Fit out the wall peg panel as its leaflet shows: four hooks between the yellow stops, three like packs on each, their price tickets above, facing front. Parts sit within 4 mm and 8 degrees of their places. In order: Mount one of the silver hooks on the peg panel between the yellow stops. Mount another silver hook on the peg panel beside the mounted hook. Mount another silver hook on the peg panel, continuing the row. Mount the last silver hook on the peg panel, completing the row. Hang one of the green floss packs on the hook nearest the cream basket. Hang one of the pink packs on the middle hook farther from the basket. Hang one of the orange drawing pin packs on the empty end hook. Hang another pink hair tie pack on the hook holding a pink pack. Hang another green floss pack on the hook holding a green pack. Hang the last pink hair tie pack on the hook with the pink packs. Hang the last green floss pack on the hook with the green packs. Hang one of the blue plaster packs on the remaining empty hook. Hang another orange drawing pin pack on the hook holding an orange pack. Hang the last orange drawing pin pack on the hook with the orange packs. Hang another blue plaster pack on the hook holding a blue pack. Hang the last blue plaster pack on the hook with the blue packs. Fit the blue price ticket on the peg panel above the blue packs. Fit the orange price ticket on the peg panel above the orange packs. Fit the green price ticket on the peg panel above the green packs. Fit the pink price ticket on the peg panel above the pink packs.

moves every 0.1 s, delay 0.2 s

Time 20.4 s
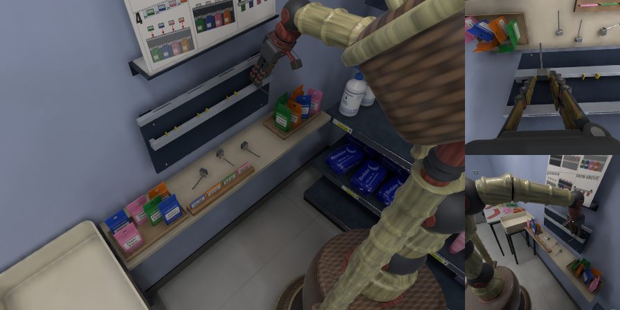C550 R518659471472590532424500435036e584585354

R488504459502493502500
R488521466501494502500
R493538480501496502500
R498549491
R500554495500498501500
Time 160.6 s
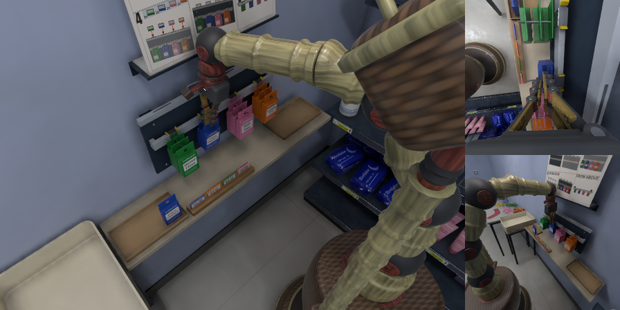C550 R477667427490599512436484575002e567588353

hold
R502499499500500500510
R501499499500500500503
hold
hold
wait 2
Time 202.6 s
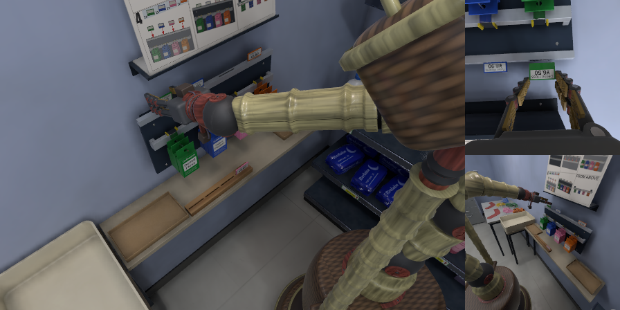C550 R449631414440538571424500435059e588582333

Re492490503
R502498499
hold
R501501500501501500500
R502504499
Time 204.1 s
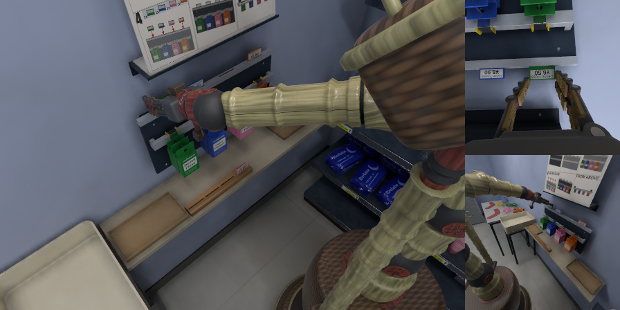C550 R446636417443545569423501436059e582582335

hold
hold
R501499500500500500511
hold
hold
hold
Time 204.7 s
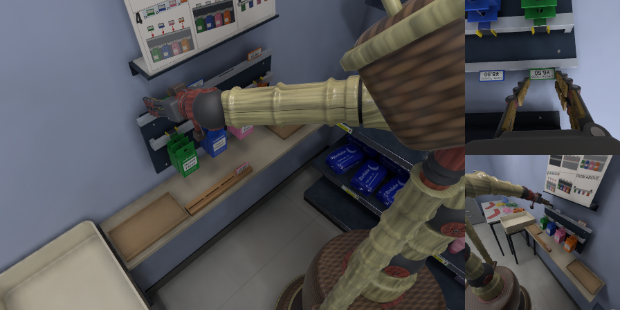C550 R446637417444546569423501436059e582582335

R501499499
hold
hold
hold
hold
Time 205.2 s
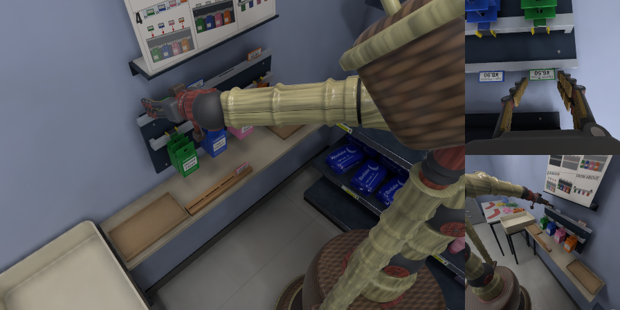C550 R446637417444546569423501436070e582582335

R508493493
R517491486499500499494
R530500481495497496500
R539516480491495492500
R542528484488493491500
R541535486486492491500
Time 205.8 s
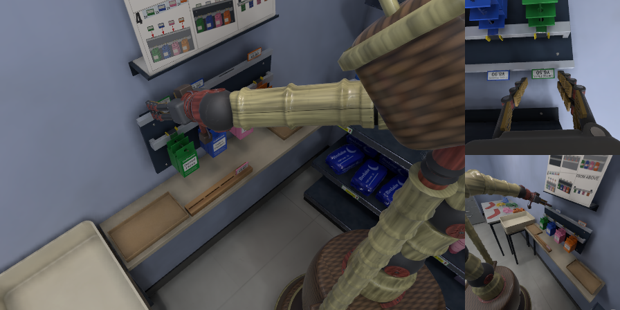C550 R450636413444548568423501436070e589581333

R540538489485492492500
R539538490485492494500
R535534493489494498500
R531530495494497502500
R526527497499500504500
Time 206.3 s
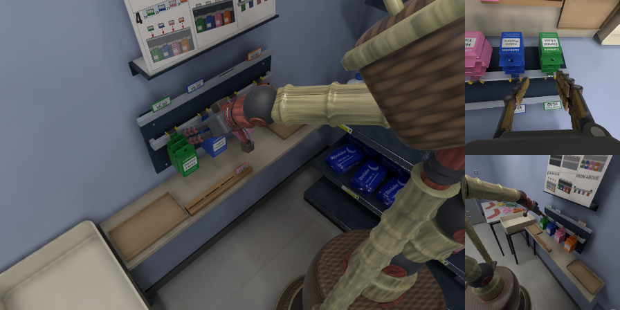C550 R473655403443570543434492425064e603579327

R523525499502501505500
R521524501504502505500
R521524502504502506500
R518521502503502505500
R515516502503502504500
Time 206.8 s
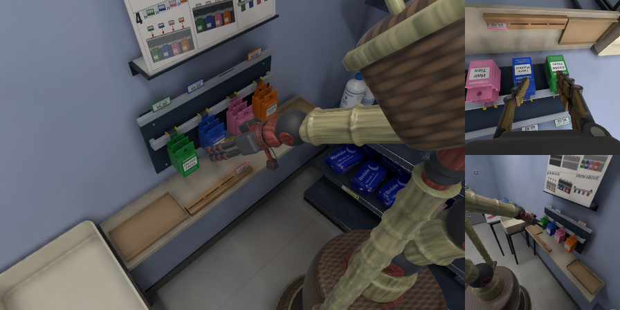C550 R485669401437567540436486424064e610581321

R512514502502502503500
R512514502502502503500
R512515503503502503500
R513517504503502503500
R513518505503502503500
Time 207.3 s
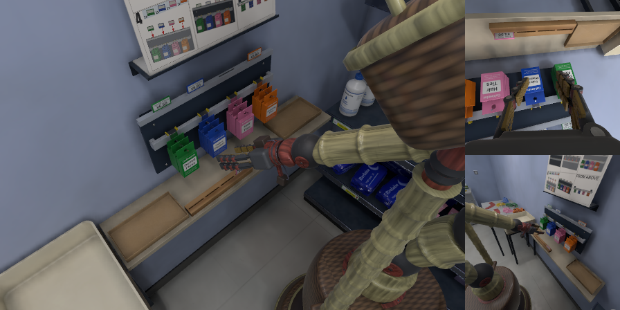C550 R493681402433558546435485425064e611583320

R513518504502502503500
R513518504502503502500
R513519505503503502500
R513522507503503501500
R511520507503503501500
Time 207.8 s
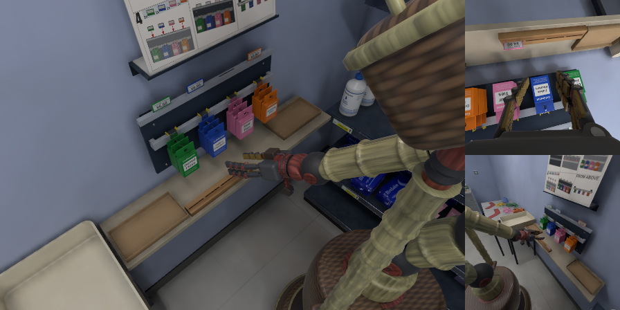C550 R499691403432552552433485427064e608584322

R508514505503502500500
R507511504502502499500
R506510505502502498500
R505511506502502498500
R505510506503502499500
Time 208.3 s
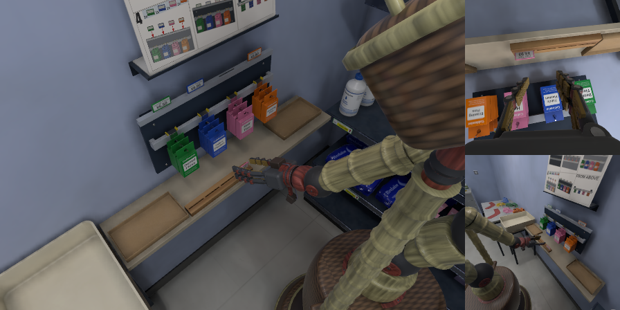C550 R504701406434549557430488429064e601585327

R505510506503502499500
R505510505502502499500
R504511507502502499500
R502514510503503498500
R500517513504503498500
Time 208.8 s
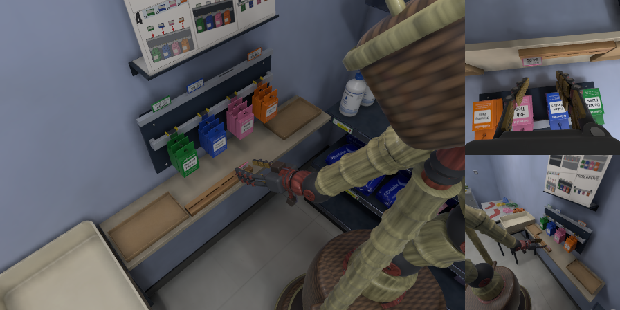C550 R506708410438549561427494432064e594586332

R498517513504502498500
R495513513
R493509511
R497504506500501500500
R500499501
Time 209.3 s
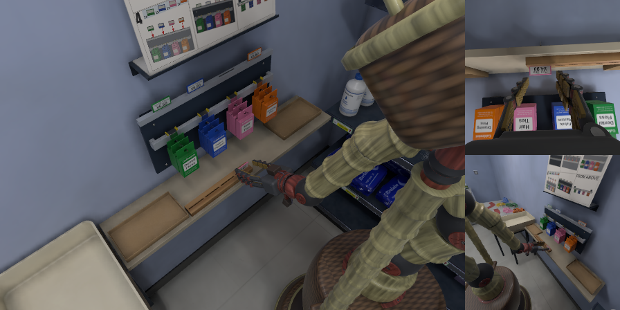C550 R506717417442548566425500434064e582590342

hold
hold
R501499500
hold
hold
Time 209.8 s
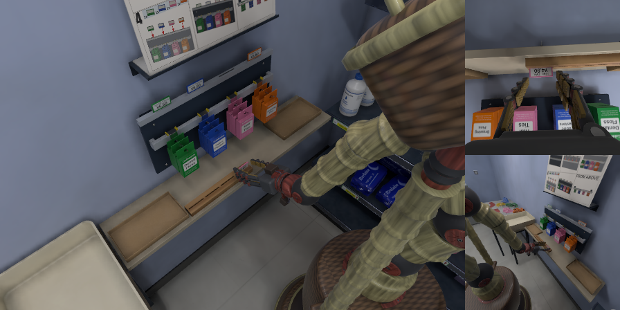C550 R505718418443548567424500435064e579591344

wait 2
R501497500
R502496500
hold
R501498499
hold
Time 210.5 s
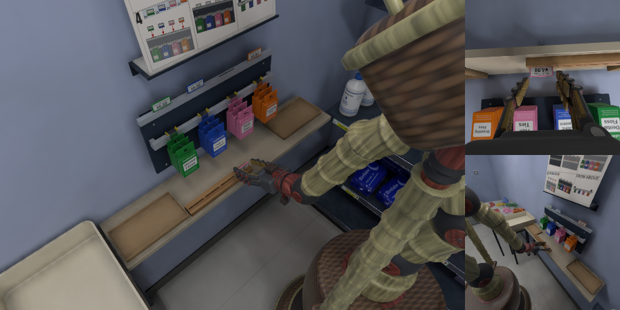C550 R505718418443548567424500435064e580591343

hold
hold
hold
R499501503501499500500
R497503506
R496503507
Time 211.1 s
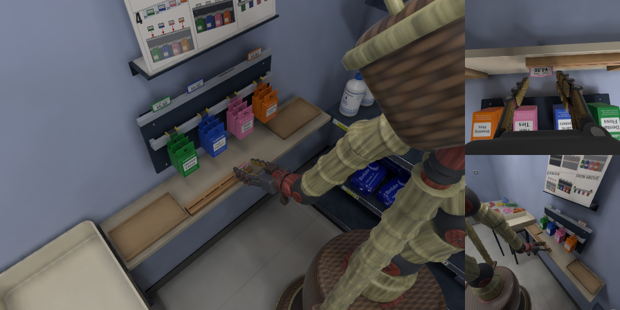C550 R505718418442547567424500435064e580591343

R496500505
R497500502
R498500500
R497500500
R497501502
